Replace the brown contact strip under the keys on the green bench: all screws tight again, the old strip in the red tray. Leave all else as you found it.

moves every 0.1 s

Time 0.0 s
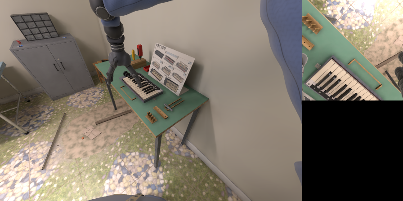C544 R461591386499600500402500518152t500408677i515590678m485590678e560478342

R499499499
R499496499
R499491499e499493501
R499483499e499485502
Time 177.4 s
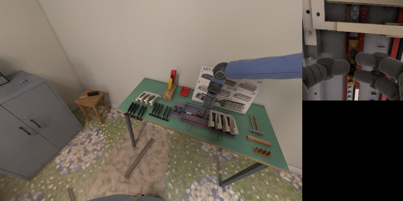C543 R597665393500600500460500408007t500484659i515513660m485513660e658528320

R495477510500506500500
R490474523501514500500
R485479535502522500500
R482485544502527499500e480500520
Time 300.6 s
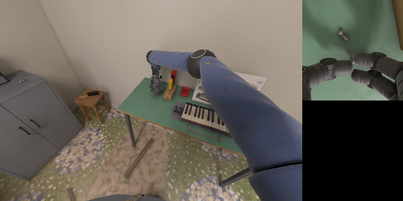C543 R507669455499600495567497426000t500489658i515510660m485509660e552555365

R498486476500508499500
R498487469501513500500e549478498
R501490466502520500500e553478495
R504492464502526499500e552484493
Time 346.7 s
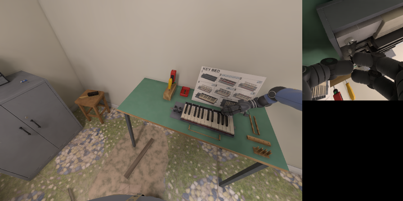C543 R635665398414550510463453420000t500490658i515509660m485509659e683568285

hold
hold
hold
hold
hold
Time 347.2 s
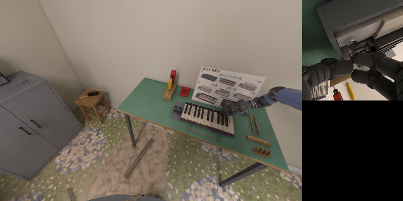C543 R635665398414550510463453420000t500490658i515509660m485509659e683568285

hold
hold
Rt500499500i500500499m500501500
Rt500496500i500504500m500505500
Rt500493500i500507500m500507500
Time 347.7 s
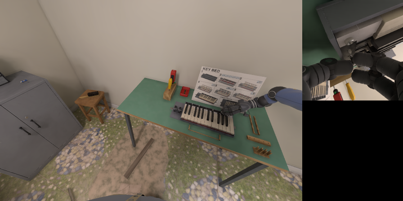C543 R635665398414550510463453420000t500489658i515510659m485510659e683568285

R499499500t500493501i500507501m500507501
Rt500494501
Rt500495501
hold
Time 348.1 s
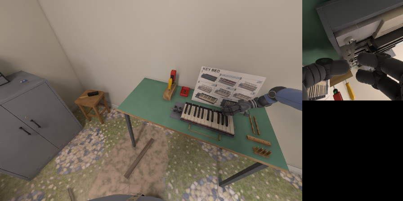C543 R635665398414550510463453420012t500482658i515516660m485516660e683568285

Rt500497501
hold
hold
R500494500500501498500
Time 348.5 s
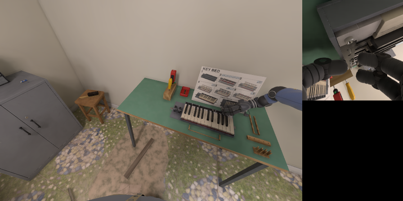C543 R635665398414550510463453420014t500481658i515517660m485517660e683568285

R502487501499502496500e504488495
R502485503497505492500t500501500
R501488504495508488500t500502500
R500492504494511486500
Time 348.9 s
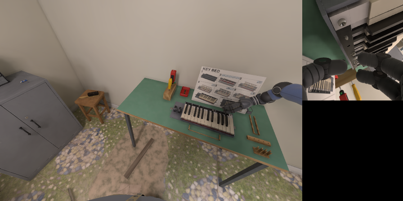C543 R636660399421560514452455425014t500481659i515517660m485517660e686562280

R500493504493513487500
R499495504492514488500
R499497504491515488500
R499498504490516488500
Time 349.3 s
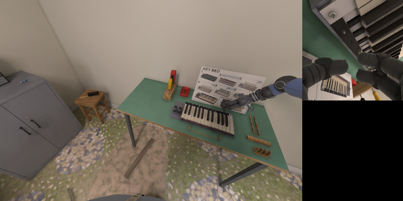C543 R637659401438576521429458443013t500482659i515517660m485517660e688559276

R499498504490516489500
R498498504490516489500
R497499504490517489500
R498499504490518489500e496491512
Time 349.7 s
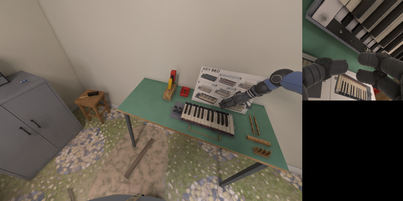C543 R637658403457588522411465470013t500482659i515517660m485517660e687556278

R498500504490518490500
R497500505490517490500
R498501505489517490500
R498501505489518490500
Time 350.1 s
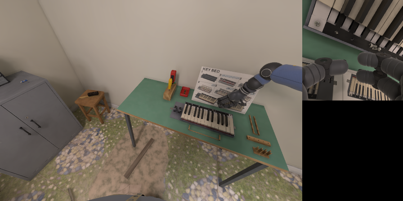C543 R637659404477596517403476501013t500482659i515517660m485517660e683553288

R497501504489518489500
R497501504489518489500e483489532
R498502505490518490500e479480534
R498501504491515492500e479478531
